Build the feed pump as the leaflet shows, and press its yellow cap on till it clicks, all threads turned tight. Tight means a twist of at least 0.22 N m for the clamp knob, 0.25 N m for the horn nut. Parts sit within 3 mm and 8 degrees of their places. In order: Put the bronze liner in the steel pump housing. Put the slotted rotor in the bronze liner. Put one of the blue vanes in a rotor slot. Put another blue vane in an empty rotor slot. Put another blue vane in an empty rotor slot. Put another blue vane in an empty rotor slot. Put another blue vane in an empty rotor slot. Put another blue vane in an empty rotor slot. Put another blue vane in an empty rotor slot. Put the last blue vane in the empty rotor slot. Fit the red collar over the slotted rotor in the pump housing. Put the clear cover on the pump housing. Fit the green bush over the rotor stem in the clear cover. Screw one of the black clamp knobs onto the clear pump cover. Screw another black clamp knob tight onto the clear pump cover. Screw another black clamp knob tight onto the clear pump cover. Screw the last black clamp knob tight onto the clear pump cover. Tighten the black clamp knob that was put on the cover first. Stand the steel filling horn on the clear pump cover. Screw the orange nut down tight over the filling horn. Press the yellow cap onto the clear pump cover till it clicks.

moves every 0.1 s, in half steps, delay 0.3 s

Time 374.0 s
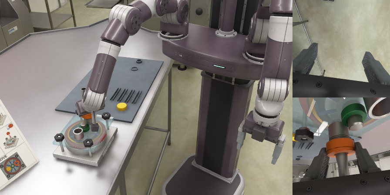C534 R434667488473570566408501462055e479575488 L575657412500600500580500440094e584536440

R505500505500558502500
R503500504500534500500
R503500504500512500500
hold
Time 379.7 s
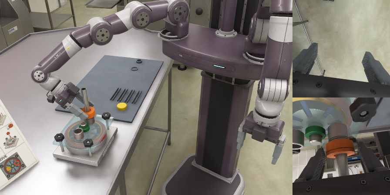C534 R436668486570570488517499598068e451595518 L575657412500600500580500440094e584536440

hold
R502498500500500500460
R502498502500500500460
R504498502500500500460
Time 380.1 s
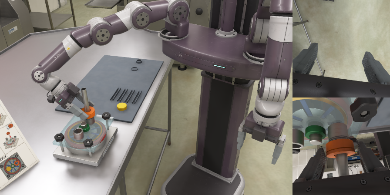C534 R436668486570570488517500599068e451596518 L575657412500600500580500440094e584536440

R504498502500500500490
R504498502500500500490
R504498501500518500490
R502498500500544500500
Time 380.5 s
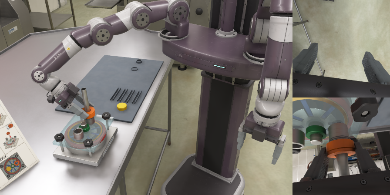C534 R436668486570570488517500599055e451596518 L575657412500600500580500440094e584536440

R502498498500560500500
R502498498500564500500
R500498498500564500500
R500498498500564500500
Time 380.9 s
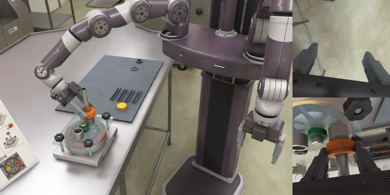C534 R436668485566570473538500592055e451589520 L575657412500600500580500440094e584536440

R500498498500564500500
R500498498500564502500
R500498498500562502500
R500498498500564502500
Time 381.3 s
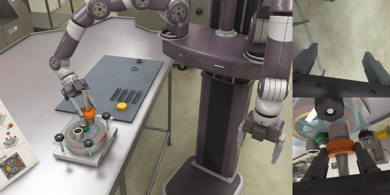C534 R436668484545570445578499562055e451575528 L575657412500600500580500440094e584536440

R498496498500564502500
R498496500500562500500
R498496500500562500500
R498496500500564500500
